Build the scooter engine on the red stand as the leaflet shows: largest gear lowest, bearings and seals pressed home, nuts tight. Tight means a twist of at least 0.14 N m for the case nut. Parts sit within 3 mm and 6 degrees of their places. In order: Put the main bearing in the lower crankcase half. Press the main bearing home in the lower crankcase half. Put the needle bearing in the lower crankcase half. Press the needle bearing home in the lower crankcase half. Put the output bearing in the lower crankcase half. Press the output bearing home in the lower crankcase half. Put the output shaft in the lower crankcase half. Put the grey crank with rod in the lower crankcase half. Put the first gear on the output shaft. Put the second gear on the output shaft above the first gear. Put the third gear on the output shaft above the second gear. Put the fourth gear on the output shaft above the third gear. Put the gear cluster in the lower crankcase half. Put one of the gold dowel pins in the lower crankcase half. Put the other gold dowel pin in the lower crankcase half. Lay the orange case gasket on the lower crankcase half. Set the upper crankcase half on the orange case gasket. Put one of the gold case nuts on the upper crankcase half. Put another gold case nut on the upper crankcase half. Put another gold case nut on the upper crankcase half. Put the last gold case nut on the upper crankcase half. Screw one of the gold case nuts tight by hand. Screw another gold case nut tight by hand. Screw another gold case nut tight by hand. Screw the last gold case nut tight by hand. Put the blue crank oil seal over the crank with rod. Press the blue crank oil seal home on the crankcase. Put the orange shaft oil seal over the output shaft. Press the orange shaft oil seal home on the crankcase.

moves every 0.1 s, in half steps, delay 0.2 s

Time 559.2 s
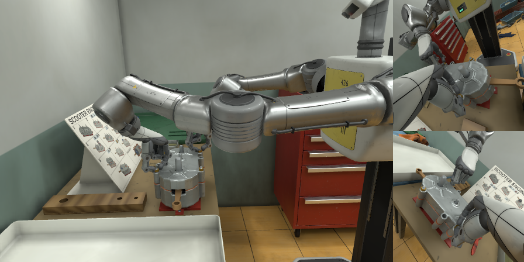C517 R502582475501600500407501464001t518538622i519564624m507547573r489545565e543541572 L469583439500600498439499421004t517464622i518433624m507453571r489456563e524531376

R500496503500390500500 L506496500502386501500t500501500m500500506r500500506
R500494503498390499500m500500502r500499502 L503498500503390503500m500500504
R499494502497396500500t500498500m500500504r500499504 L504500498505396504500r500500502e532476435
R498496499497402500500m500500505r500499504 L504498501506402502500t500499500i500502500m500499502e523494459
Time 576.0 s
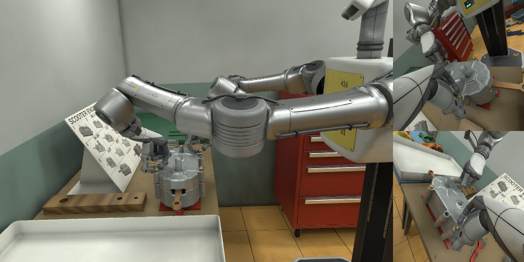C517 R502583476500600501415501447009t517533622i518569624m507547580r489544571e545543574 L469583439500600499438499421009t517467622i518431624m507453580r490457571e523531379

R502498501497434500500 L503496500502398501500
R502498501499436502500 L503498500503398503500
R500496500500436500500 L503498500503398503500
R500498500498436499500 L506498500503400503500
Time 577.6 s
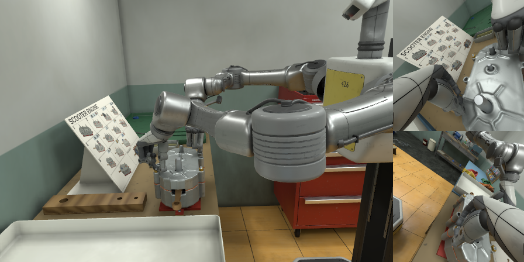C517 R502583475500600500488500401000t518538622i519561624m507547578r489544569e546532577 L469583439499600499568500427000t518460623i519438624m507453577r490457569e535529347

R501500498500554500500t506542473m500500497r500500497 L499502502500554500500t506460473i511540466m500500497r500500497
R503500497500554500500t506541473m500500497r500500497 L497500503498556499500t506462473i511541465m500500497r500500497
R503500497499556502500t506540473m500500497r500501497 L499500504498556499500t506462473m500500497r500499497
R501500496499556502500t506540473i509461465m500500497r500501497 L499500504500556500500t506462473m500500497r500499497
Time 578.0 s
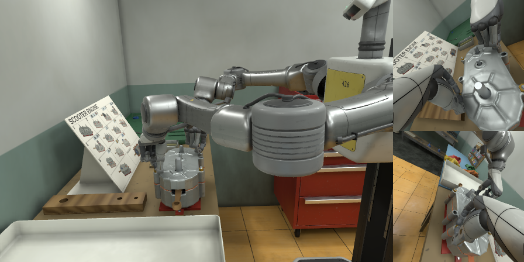C517 R502583476500600500454501411000t518540623i520562624m507547574r489544566e548534579 L470583439499600499539500408000t518458622i518435624m507453573r490457565e535527348

R500500497499552502500t506540473m500500497r500501497 L500500506501552498500t506462473m500500497
R500500497500534500500t506540473m500500497 L500500506500536500500t506462473m500499497r500499498
Rt504532482i506468476r500501499 L499500507t504470482i508535477m500499499
Rt501512495i501487494m500500501r500500501 Lt501489495i503514494m500500501r500500501
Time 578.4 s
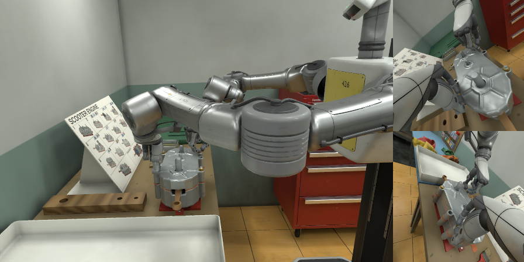C517 R502583476500600500425500433000t518540623i520563624m507547570r489545562e548539578 L470583438500600499504499400000t518458622i518434624m507452569r490455562e532529353

Rt500500499i500501500m500500502 Lt500501500i500500499m500501502
Li500498500
Rt500499500i501502500 Li499497500
Ri500502500 Lt500499499
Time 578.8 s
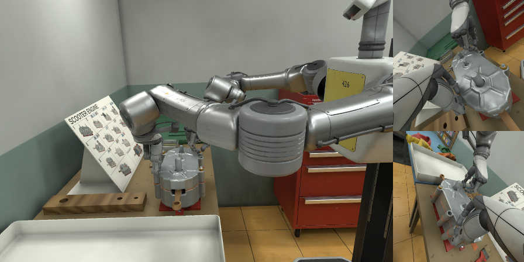C517 R502583475500600500424500435000t518539623i520562624m507547571r489545562e547540577 L470583439500600499500499400000t518460623i519436623m507453570r490455562e531530355

Rt499496500i499504500m500500504r500499504 Lt499505499i499495500m500500504r500501503
Rt499494500i498505500m500500506r500499506 Lt499507499m500500506r500501506
Rm500500506r500499506 Li500498500m500500507r500501506
Rt500498500m500500505r500499504 Lm500500505r500500505
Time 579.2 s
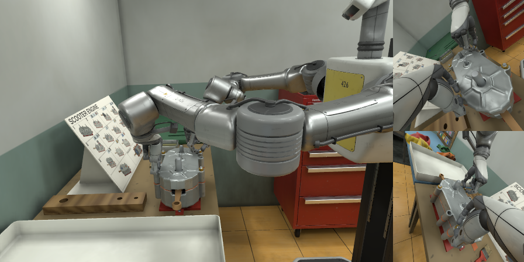C517 R502583475500600500423500436006t517535623i519567624m507547575r489544566e547540577 L469583439500600499500499400007t517465622i518430624m507453574r490456566e531530355

Rr500500503 Lt500500501i500502500m500500504
Rr500500502 Lt500499500r500500502
hold
hold
Rm499500501
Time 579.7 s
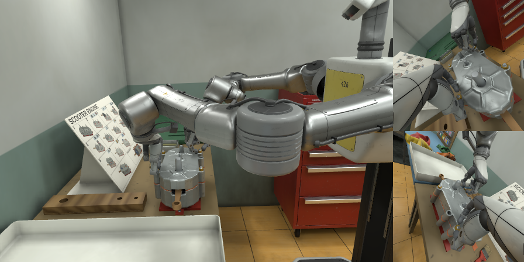C517 R502583475500600500423500436009t517533623i518569624m507547580r489543571e547540577 L469583439500600499500499400009t517467622i518431624m507453580r490457571e531530355

hold
hold
L502498501
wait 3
R503500500500464500500 L501498498503492500500e501498498
R503500500500426500500 L501500498503482500500
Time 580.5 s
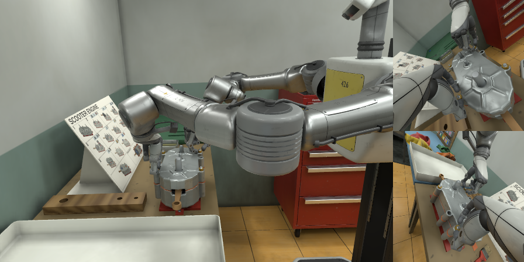C517 R502583475500600500423500436009t517533623i518569624m506547580r489543571e547540577 L469583440500600499500499400009t517467622i518431624m507453580r490457571e531530356

R502498501500410500500e501456508 L503500497501476498500
R500500500500408500500 L504502498500476500500e505498488
R498498499498408499500 L503498500500476500500
R500494497498408499500 L501494498502476501500
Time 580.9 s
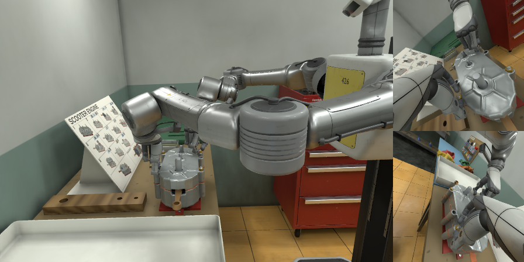C517 R502583476500600501456501410009t517533623i518569624m506547580r489543571e548533579 L469583439500600500511500401009t517467622i518431624m507453580r490457571e532529353

R504496498498408499500 L503500500502476501500
R504496498498412499500t500502500i500498500 L503498500500478500500t500499500i500502500
R504496498498442499500t501506500i500495500 L503498500500486500500t501496500i501505500
Ri501495500 Li501505500
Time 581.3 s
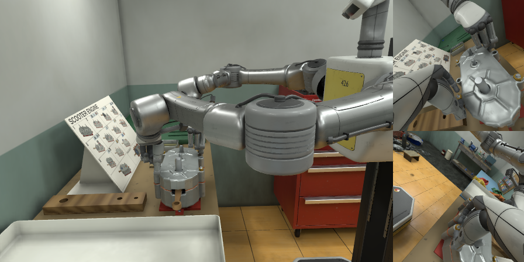C517 R502583476500600500520500402009t517533623i518569624m506547580r489543571e542530572 L469583439500600500528500404009t517467622i518431624m507453580r490457571e533527350

Rt501506500i501494500 Lt501496500i501505500
Rt501506500i500494500 Lt501496500i500505500
Rt500500499i500494500 Lt501496501i500506500
Rt500500499i500494499 Lt501496500i500501499
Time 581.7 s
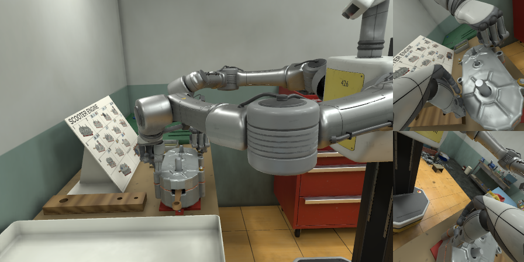C517 R502583476500600499544499410001t518538623i519563624m506547580r489543571e539532567 L469583439500600500534500406002t517463622i519436624m507453580r490457571e534527349

Rt500503499i500498499 Lt500498500i500500499
R502502501502504501500t502520493i503484490m500500498r500500499 L500502500500504500500t502483493i504517491m500500498r500500499
R500502503502522501500t505535482i507471477m500500496r500500497 L502500501500522500500t504469483i507531479m500500496r500500497
R502502501500540500500t507544471i509464465 L503500500499540502500t506458472i510539466
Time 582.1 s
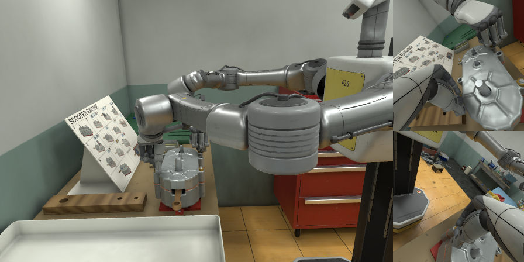C517 R502583475500600500544499410000t517537623i519560624m506547580r489543571e539532567 L469583439500600501534501406000t518461623i519438624m507453580r490457571e534527349

R502502501500552500500t507543471m500500497r500500497 L502500501500552500500t506458471m500500497r500500497
R502502501500554500500t507543471i509463465m501500497r500500497 L502502501500556500500t506458471i510539464m500500497r500500497
R501502498499556502500t507542471i509461465m501500497r500500497 L502500504500556500500t506460472m500500497r500500497
R501502498499556502500t506542471m500500497r500500497 L500500506500556500500t506461473i511542464m500500497r500500497e473508561
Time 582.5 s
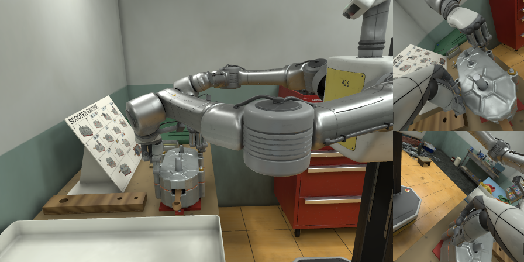C517 R502583476500600500521500402000t518540623i520562624m506547576r489544568e542531572 L469583439500600500511500401000t518459623i519437624m507453576r490457568e532529353

R501502498497556500500t506541471m500500497r500501497 L501500508500558500500t506462473m500500497r500499497
R501502498498552499500t506541471m500500497r500501497 L501500508500554500500t505462473i511543463m500500497r500499497
R501502498498534499500t507542471i509461466m500500497r500501497 L501500508500536500500t505462473m500500497
R501502498497516500500t505534480i506468477r500501499 Lt504469481i508536476
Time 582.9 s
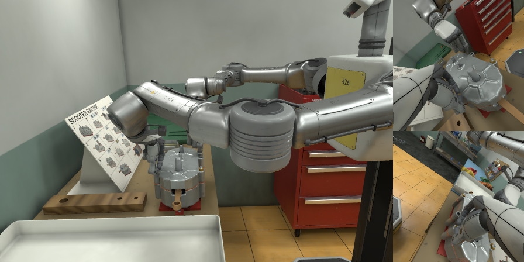C517 R502583476500600501478501402000t518540623i520562623m507547572r489544563e547529578 L469583438500600501467501406000t518458623i518434624m507453572r490456563e527531365

Rt501513495i501487494m500500501r500500501 L502500510499504502500t501489495i503514494m500500501r500500501
Rt500500499i500501500m500500502 Lt500501500i500501500m500500502
Rt500500499 Li499497500
Rt500500499i501502500 Lt500500499
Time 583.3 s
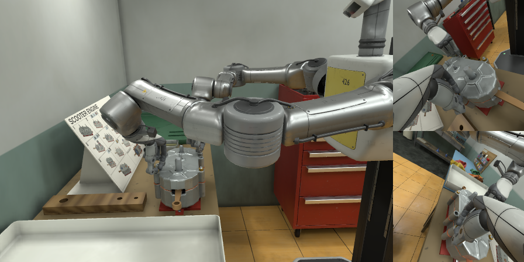C517 R502582475500600500468500405000t518539624i520562624m507547570r489545562e548530579 L470583438500600501458501409000t518459623i519436624m507453570r490455562e526531367

R500500500t500498500i500503500m500500501r500499501 Lt500501499i499496500m500500501r500500501
R501500498500500500500t499495500i499505500m500500504r500499504 L502500504t500502500i499495500
Rt499494499i498506500m500500506r500499506 Lt499506500i499495500m500500504r500501504
Rm500500506r500500506 Lt499505500i500497500m500500506r500501505
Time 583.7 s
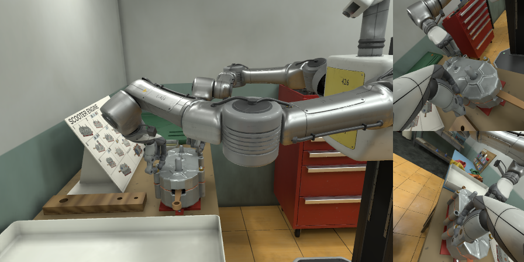C517 R502583476500600500467500405001t518538623i520564623m507547572r489544563e548530579 L469583439500600500457500410003t518462622i518433624m507453572r490455563e526531368

Ri499501501m500500504r500500504 Li500499500m500500506r500501505
Ri500499500 Li500501500r500500504
Ri500499500m500500501r500500501 Li500502500m500500502
Rt500501500
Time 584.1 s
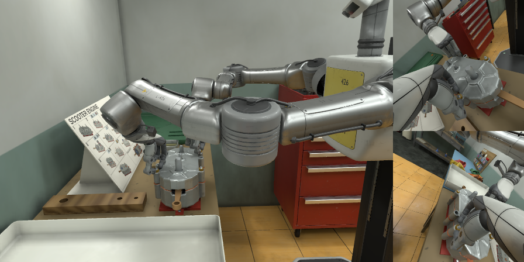C517 R502583476500600500468500405010t517532622i518570624m507547579r489544570e548530579 L469583440500600500457500410010t517467622i518429623m507453577r490457569e526531368

Rm500500501 Lm499500501
hold
R500494500t499498500i499502500 L503496497m500500501
R500480503500502500500t499494500i499505500 L504482495
R498466511498506499500t499491500i499508500 L508466488500496500500
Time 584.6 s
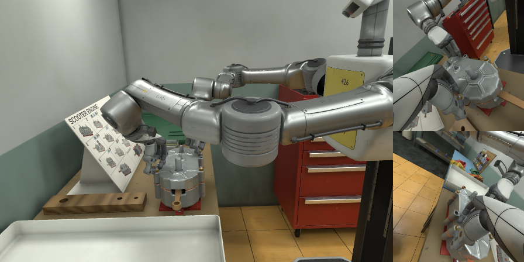C517 R502583476500600500468500405009t517532622i518570624m507547580r489544571e548530579 L469583439500600500457500410009t517468622i518431623m507453580r490456571e526531368

R491460532497516497500t498490500i499510500 L517456465500486500500
R481462555494524495500t498490502i499510502 L530454438500474500500
R471466579492530493500 L538454419500468500500
R467474593491532492500 L541452411501464498500
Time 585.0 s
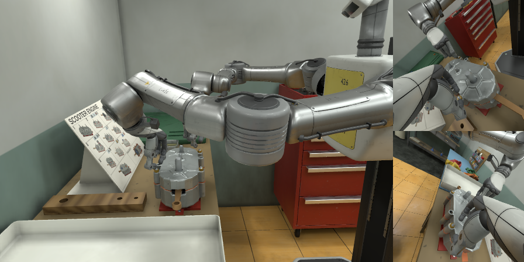C517 R500577480502600498460499408024t515522622i517580624m507547580r489544571e550527581 L471576435500600500464500407009t517468622i518431623m507453580r490456571e527529363

R468482586490536494500i500501500 L540450408501464498500e564466402
R473490574490536494500t500499500 L542450406501464498500e569456409
R475496568491536492500 L543452405500468500500
R474496573491538492500 L543456405500470500500
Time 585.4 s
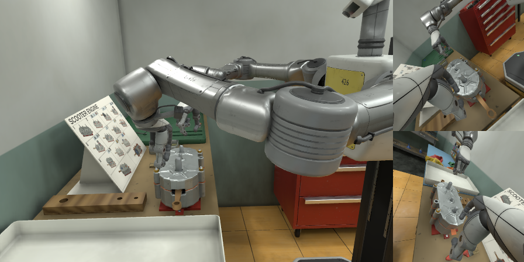C517 R494572498505599489439495421032t514517624i516584626m507547580r489544571e561523591 L479566416500600500489500401009t517468622i518431623m507453580r490456571e540523340

R471498579491538492500 L544464403501470498500
R473498580491538492500e537486522 L544470403500470497500
R475500571491538492500 L541478411500468497500e584472446
R479500558491536492500 L536486420498466499500e582470455
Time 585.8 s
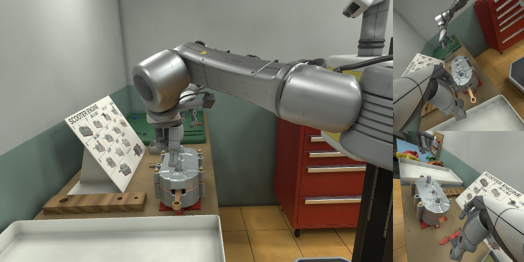C517 R488571513507598481420494441032t514517624i516585626m507547580r489544571e569522597 L488558396499600501512501401009t517468622i518431623m507453580r490456571e557515323

R482502554491536492500 L534490424500464500500
R481506555490536494500 L534496424500462500500
R478508568491532495500 L538496417500462500500
R472514581494528495500 L545498406498462499500
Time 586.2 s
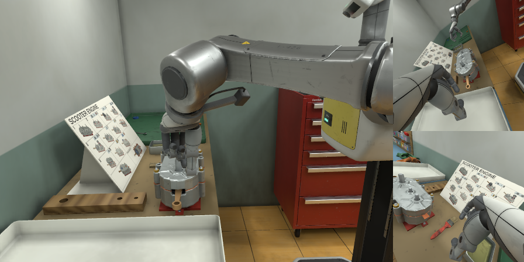C517 R483572525507596471407496464033t514517624i516585626m507547580r489544571e576519600 L495555379499600500536501407009t517468622i518431623m507453580r490456571e576509312

R473518577494522495500 L547498400498464499500
R476520567495520496500 L545498399500464500500
R484518552497516497500 L545498399500462500500
R488516538498514499500 L547498398498462499500
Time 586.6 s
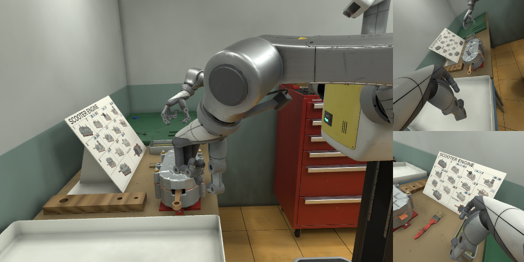C517 R477575541505593465401499483033t514517624i516585626m507547580r489544571e579520602 L504555359500600500560500420009t517468622i518431623m507453580r490456571e596502306

R494508519 L547498398498464499500
L547500398500464500500
R503498500500500500500 L547500400500464500500
R503498500 L543498405498464499500
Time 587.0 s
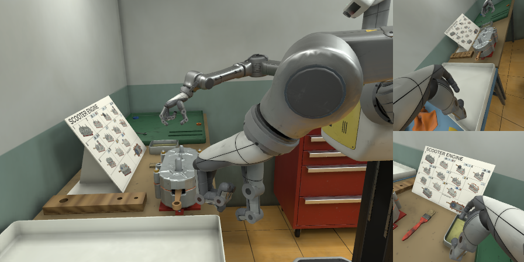C517 R475578547503593463400500491033t514517624i516585626m507547580r489544571e580521603 L513555337500600500580500440009t517468622i518431623m507453580r490456571e616494307

L539498415498468499500
L533498425498472499500e536486510
L530500438498478499500e527492508
L524498452499482502500e519494506
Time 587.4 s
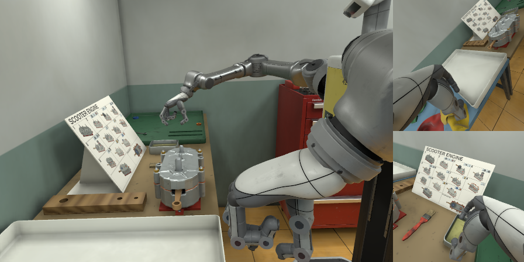C517 R475578547503593463400500491033t514517624i516585626m507547580r489544571e580521603 L523555316500600500593500463009t517468622i518431623m507453580r490456571e630486311

L519498463499486502500
L514498475500490500500
L509498487
hold
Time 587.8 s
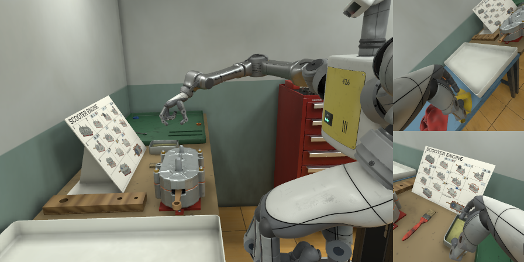C517 R475578547503593463400500491033t514517624i516585626m507547580r489544571e580521603 L526555308500600500596500473009t517468622i518431623m507453580r490456571e634485312

hold
L502498501
hold
hold
R502498501
R500498503
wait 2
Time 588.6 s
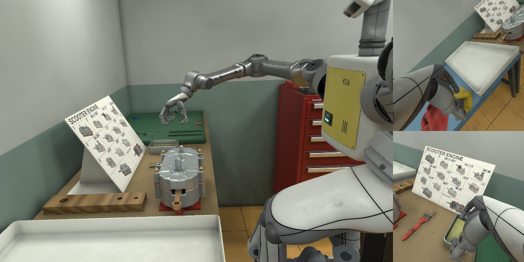C517 R475578547503593463400500491033t514517624i516585626m507547580r489544571e580521603 L526555307500600500597500474009t517468622i518431623m507453580r490456571e634485312

hold
B501498500
B504492500
B509484500
R500502506 B515475500
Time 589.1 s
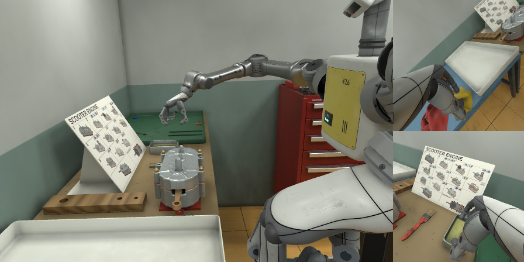C517 R475577548503593463400500491033t514517624i516585626m507547580r489544571e580521604 L526555308500600500597500474009t517468622i518431623m507453580r490456571e634485313

B520467500
B524460501
B527453501
B530448500
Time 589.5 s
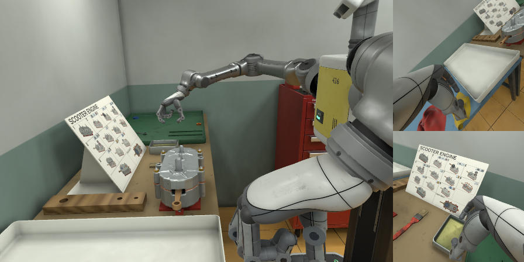C517 R469578557503593463400500491033t514517624i516585626m507547580r489544571e575521612 L521555317500600501597500474009t517468622i518431623m507453580r490456571e629485322

R503498503 B533444500
B535441500
B536439501
B536439501
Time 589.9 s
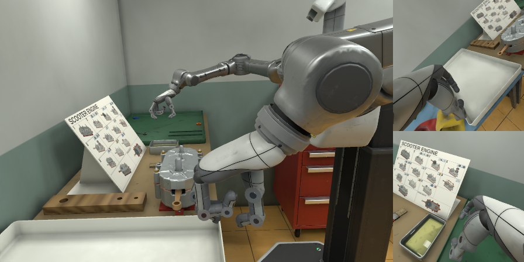C517 R457578578503593463400500491033t514517624i516585626m507547580r489544571e562521634 L509555338500600500597500474009t517468622i518431623m507453580r490456571e617485343

B536439501
B534441500
B532445500
B529450500
